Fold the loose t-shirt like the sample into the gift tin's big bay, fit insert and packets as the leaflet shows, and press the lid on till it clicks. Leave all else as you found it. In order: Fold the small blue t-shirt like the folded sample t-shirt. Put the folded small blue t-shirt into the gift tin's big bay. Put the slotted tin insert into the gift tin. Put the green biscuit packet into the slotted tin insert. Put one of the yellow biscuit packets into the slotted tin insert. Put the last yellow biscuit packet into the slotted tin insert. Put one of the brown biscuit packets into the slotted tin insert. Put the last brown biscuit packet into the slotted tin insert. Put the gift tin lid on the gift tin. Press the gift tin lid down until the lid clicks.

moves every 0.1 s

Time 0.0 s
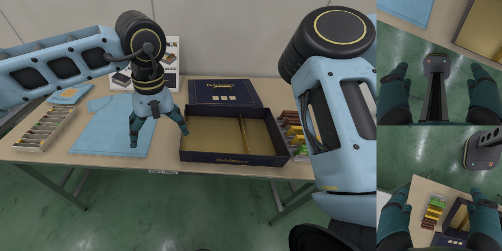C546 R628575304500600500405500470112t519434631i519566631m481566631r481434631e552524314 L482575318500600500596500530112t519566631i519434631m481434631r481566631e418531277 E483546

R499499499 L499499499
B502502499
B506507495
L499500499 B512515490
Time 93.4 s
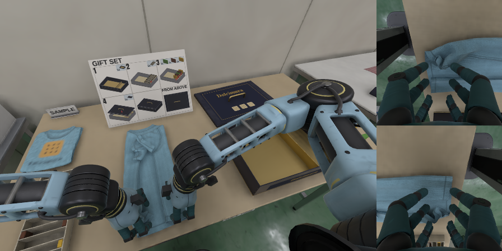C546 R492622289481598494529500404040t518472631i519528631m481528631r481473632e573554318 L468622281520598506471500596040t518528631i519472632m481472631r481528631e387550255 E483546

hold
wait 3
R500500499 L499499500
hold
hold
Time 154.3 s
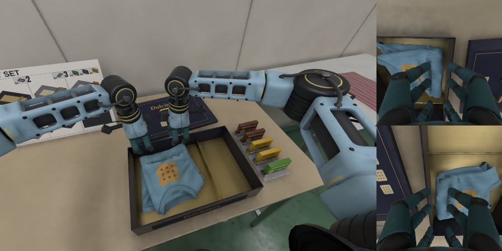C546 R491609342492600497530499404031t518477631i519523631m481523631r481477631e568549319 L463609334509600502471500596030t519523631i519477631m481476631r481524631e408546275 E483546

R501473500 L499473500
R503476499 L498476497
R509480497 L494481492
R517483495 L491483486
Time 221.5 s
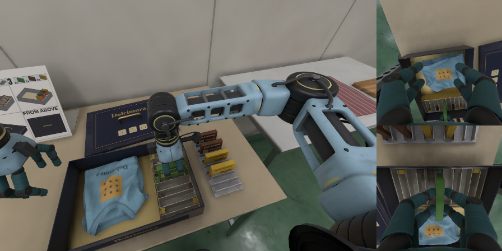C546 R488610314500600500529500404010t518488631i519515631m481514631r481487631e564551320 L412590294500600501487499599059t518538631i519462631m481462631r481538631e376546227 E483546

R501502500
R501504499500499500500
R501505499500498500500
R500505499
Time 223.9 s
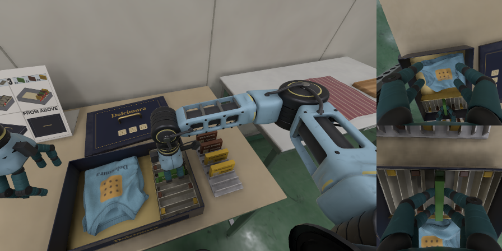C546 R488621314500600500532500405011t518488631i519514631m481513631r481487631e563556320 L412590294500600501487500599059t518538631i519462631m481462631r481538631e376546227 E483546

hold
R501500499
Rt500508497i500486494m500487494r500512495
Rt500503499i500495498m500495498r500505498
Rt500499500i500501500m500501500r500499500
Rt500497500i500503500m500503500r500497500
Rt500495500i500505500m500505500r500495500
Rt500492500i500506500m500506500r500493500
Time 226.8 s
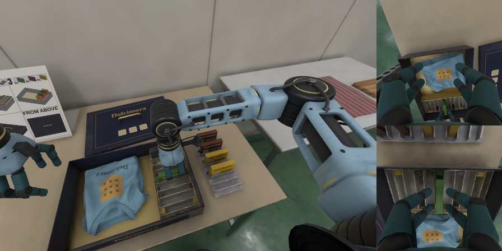C546 R489614314500600500532500405025t518479632i519520631m481520631r481480631e564554320 L412590294500600501487499599059t518538631i519462631m481462631r481538631e376546227 E483546

R528479504
R539485504499502500500
R544491504
R546496504
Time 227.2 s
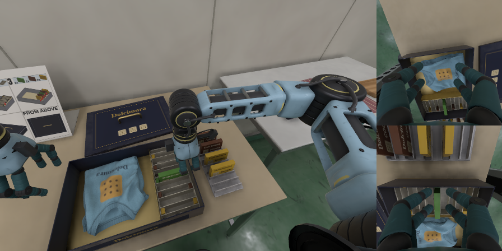C546 R501609316499600500530500405025t518479632i519520631m481520631r481480631e575551318 L412590294500600501487499599059t518538631i519462631m481462631r481538631e376546227 E483546

R547499504
R548501504500501499500
R547502504
R545503505
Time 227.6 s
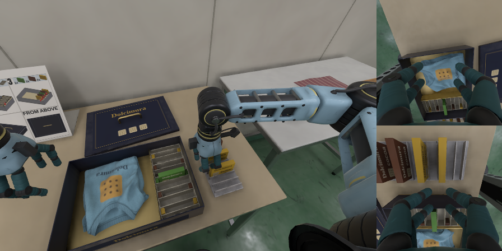C546 R516609317499600500529500404025t518479632i519520631m481520631r481480631e591552311 L412590294500600501487499599059t518538631i519462631m481462631r481538631e376546227 E483546

R541503506
R536506507
R531509507
R525511507
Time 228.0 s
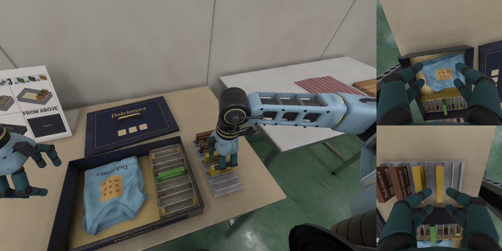C546 R528612320500600500529500404025t518479632i519520631m481520631r481480631e601553303 L412590294500600501487499599059t518538631i519462631m481462631r481538631e375546227 E483546

R520511505
R512507503
R506504501500501500500
hold
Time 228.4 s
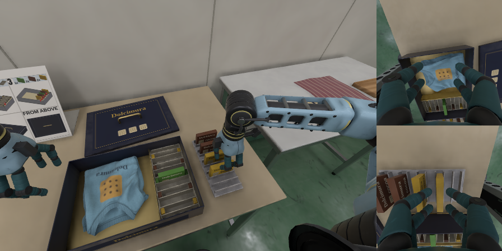C546 R531614321500600500529500404025t518479632i519520631m481520631r481480631e605554300 L412590294500600501487499599059t518538631i519462631m481462631r481538631e375546227 E483546

hold
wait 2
R500502499
R500504499
R500506499
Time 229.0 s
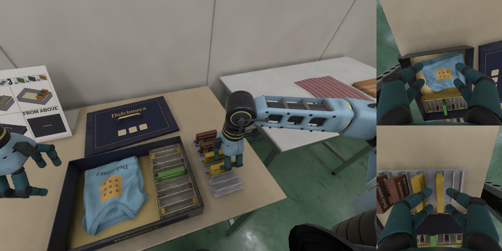C546 R531615321500600499528499404025t518479632i519520631m481520631r481480631e605554300 L412590294500600501487499599059t518538631i519462631m481462631r481538631e376546227 E483546

R501506498
R501507498501500500500
R500507498
R500507499
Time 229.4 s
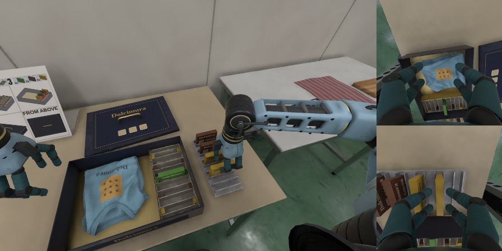C546 R532617321500600500528500404025t518479632i519520631m481520631r481480631e605555300 L412590294500600501487499599059t518538631i519462631m481462631r481538631e376546227 E483546

R500507499
R500507499
R500507498
R500505498
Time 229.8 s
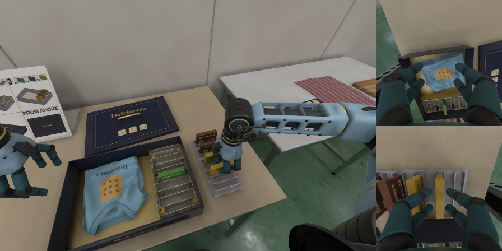C546 R531620321500600500528500404025t518479632i519520631m481520631r481480631e604555300 L412590294500600501487500599059t518538631i519462631m481462631r481538631e376546227 E483546

hold
hold
hold
Rt500506500i500495500m500495500r500505500
hold
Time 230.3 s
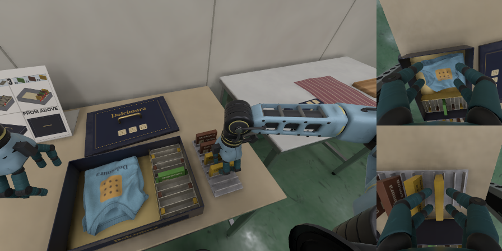C546 R531621321500600500528500404025t518479632i519520631m481520631r481480631e604556300 L412590294500600501487499599059t518538631i519462631m481462631r481538631e376546227 E483546

Rt500506500i500495500r500505500
Rt500506499i500495500m500495500r500505500
Rt500506499i500495500m500495500r500505500
Rt500501500i500499500m500498500r500505500
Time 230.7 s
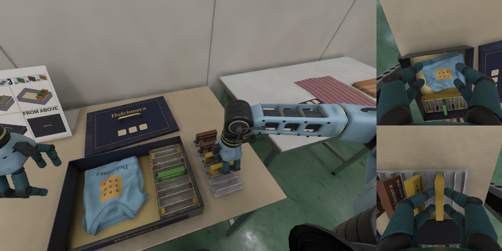C546 R531621321500600500528500404013t518486632i519515632m481515632r481486632e604556300 L412590294500600501487499599059t518538631i519462631m481462631r481538631e376546227 E483546

Rt500504499i500494498m500495498r500505498
Rt500507497i500488495m500489495r500510495
Rt500512495i500482492m500483492r500516492
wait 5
R500495500e500495501
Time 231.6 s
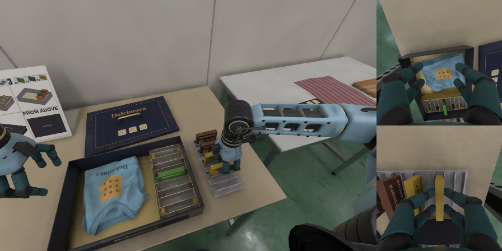C546 R531621321500600500528500404011t518487631i519514631m481514631r481487631e604556300 L412590294500600501487499599059t518538631i519462631m481462631r481538631e376546227 E483546

R500489500
R500483499
R501479499
R500475499
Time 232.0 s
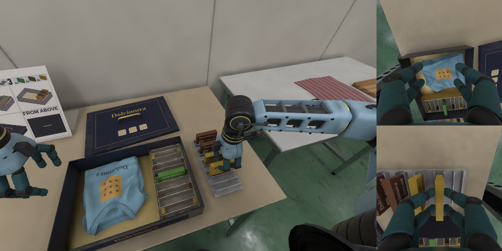C546 R531617321500600500528500404011t518487631i519514631m481514631r481487631e605554300 L412590294500600501487500599059t518538631i519462631m481462631r481538631e376546227 E483546

R499472498
R497468497
R494467496
R490470494
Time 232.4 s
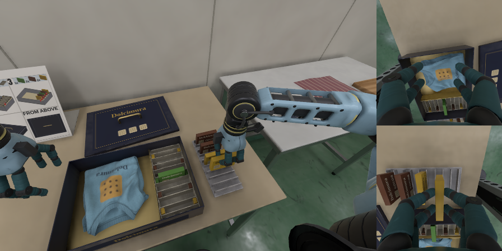C546 R530606320500600501528501404011t518487631i519514631m481514631r481487631e604551300 L412590294500600500487500599059t518538631i519462631m481462631r481538631e375546227 E483546

R487477491500499500500
R483484486
R479489481
R475492475
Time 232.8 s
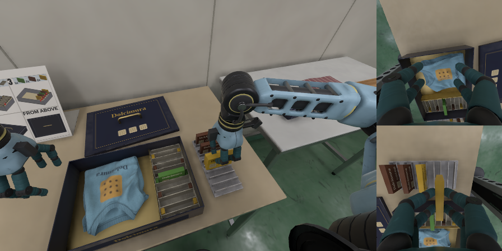C546 R525600316500600501529501404011t518487631i519514631m481514631r481487631e601549304 L412590294500600500487500599059t518538631i519462631m481462631r481538631e376546227 E483546

R471494470e474492519
R469495466500499500500e471490520
R467497466
R467498467
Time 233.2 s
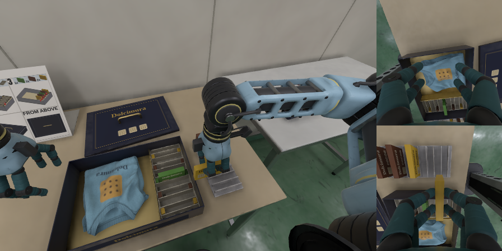C546 R516598308500600501529501404011t518487631i519514631m481514631r481487631e591546310 L412590294500600500487500599059t518538631i519462631m481462631r481538631e376546227 E483546

R467499469
R467501471499499501500
R467504472
R469506474
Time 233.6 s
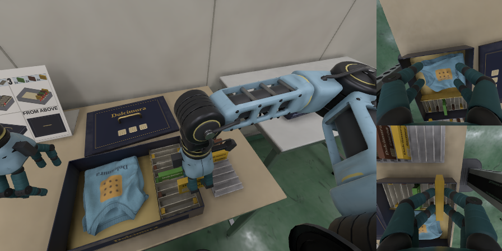C546 R505598298500600501530501405011t518487631i519514631m481514631r481487631e577544317 L412589294500600500487500599059t518538631i519462631m481462631r481538631e376546227 E483546

R473508478
R480511484
R488513490
R494517494
